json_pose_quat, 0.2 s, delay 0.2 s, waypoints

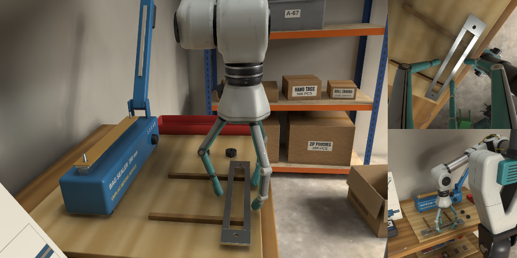R 363 58 31, 0 0 -100, -100 -1 0, 71, tips 0 -42 200, 36 21 199, -36 21 199. Base. Camera 351 551 349, 18 -91 -36, -98 -17 -6
{"arm": {"position": [0.363, 0.058, 0.031], "rotation": [0.000, -0.710, 0.704, -0.001], "gripper": 0.071, "thumb": [0.000, -0.042, 0.200], "index": [0.036, 0.021, 0.199], "middle": [-0.036, 0.021, 0.199]}, "base": [0.000, 0.000, 0.000]}

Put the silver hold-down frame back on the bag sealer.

{"arm": {"position": [0.363, 0.058, 0.027], "rotation": [0.000, -0.707, 0.707, -0.001], "thumb": [0.000, -0.043, 0.200], "index": [0.037, 0.021, 0.199], "middle": [-0.037, 0.021, 0.199]}}
